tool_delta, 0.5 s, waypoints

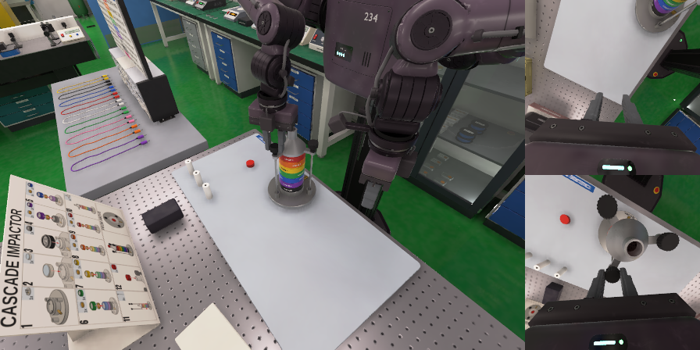R 2 419 535, 0 100 0, 91 0 -41, 27. L 186 389 328, 0 100 0, 52 0 85, 35. Base. Camera 652, -5 70 71, 100 7 0

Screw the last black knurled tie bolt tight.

R500499500500500529511 L501500500 B500500500
